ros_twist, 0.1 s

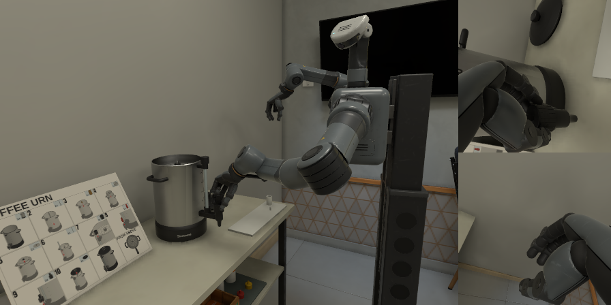R 400 -338 397, 1 0 -100, 87 -50 1, 30, tips 16 23 124, 26 70 125, 6 70 125, -13 40 66. L 495 210 141, 33 31 -89, -67 74 0, 32, tips 17 -21 124, 26 -69 125, 6 -70 124, -13 -40 66. Base. Camera 116 1163 539, 33 -92 -20, -94 -33 -3

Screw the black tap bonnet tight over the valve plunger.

right_twist: {linear: {x: 0.000, y: 0.000, z: 0.000}, angular: {x: 0.00, y: 0.00, z: 0.00}}
right_gripper: {position: 0.031}
right_thumb: {thumb_x: 0.000, thumb_y: 0.000, thumb_z: 0.000}
right_index: {index_x: 0.000, index_y: 0.000, index_z: 0.000}
right_middle: {middle_x: 0.000, middle_y: 0.000, middle_z: 0.000}
right_ring: {ring_x: 0.000, ring_y: 0.000, ring_z: 0.000}
left_twist: {linear: {x: -0.009, y: -0.004, z: -0.001}, angular: {x: 0.01, y: 0.00, z: -1.40}}
left_gripper: {position: 0.016}
left_thumb: {thumb_x: 0.000, thumb_y: 0.000, thumb_z: 0.000}
left_index: {index_x: 0.000, index_y: 0.000, index_z: 0.000}
left_middle: {middle_x: 0.000, middle_y: 0.000, middle_z: 0.000}
left_ring: {ring_x: 0.000, ring_y: 0.000, ring_z: 0.000}
cmd_vel: {linear: {x: 0.000, y: 0.000}, angular: {z: 0.00}}
